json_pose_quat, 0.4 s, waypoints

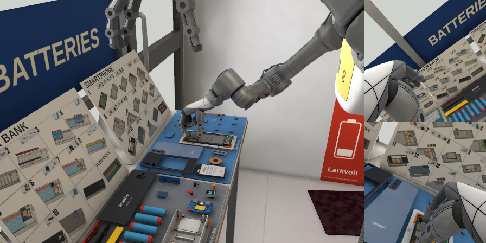R 571 -34 889, 5 17 -98, 100 -8 4, 0, tips 18 41 122, 19 61 124, 7 48 68, -11 46 60. L 483 506 1345, 0 0 -100, -100 0 0, 104, tips 9 10 133, 25 -112 135, 6 -113 135, -11 -113 131. Base. Camera 299 1017 1464, 25 -87 -43, -96 -27 -1
{"right": {"position": [0.571, -0.034, 0.889], "rotation": [0.045, -0.731, -0.677, -0.078], "gripper": 0.000, "thumb": [0.018, 0.041, 0.122], "index": [0.019, 0.061, 0.124], "middle": [0.007, 0.048, 0.068], "ring": [-0.011, 0.046, 0.060]}, "left": {"position": [0.483, 0.506, 1.345], "rotation": [0.001, 0.707, -0.707, 0.000], "gripper": 0.104, "thumb": [0.009, 0.010, 0.133], "index": [0.025, -0.112, 0.135], "middle": [0.006, -0.113, 0.135], "ring": [-0.011, -0.113, 0.131]}, "base": [0.000, 0.000, 0.000]}

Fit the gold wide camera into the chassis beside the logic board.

{"right": {"position": [0.571, -0.030, 0.880], "rotation": [0.045, -0.740, -0.666, -0.079], "thumb": [0.019, 0.047, 0.120], "index": [0.020, 0.055, 0.121]}, "left": {"position": [0.483, 0.506, 1.346]}}
